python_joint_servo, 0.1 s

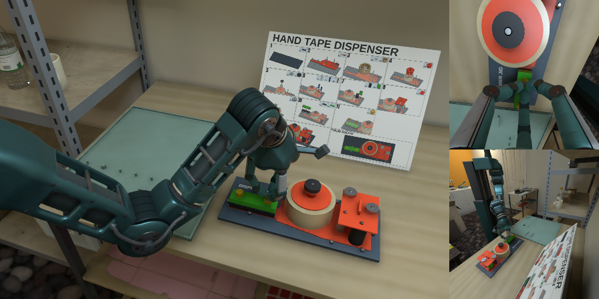R joints 71 29 107 16 -99 162, 261 -432 78, 0 -1 -100, -70 71 0, 6, tips 0 -10 152, 11 6 152, -9 5 153. Torso joints 590. Base. Camera -248 -299 614, 77 -6 -63, -9 -100 -1
arm.servo_j([1.238, 0.507, 1.873, 0.284, -1.722, 2.831])
arm.gripper.move(0.006)
arm.move_thumb(0.000, -0.010, 0.152)
arm.move_index(0.011, 0.006, 0.152)
arm.move_middle(-0.009, 0.005, 0.153)
torso.move(0.590)
base.move(0.000, 0.000, 0.000)

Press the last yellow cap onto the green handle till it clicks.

arm.gripper.move(0.000)
arm.move_thumb(0.000, -0.005, 0.152)
arm.move_index(0.007, 0.004, 0.152)
arm.move_middle(-0.004, 0.002, 0.152)
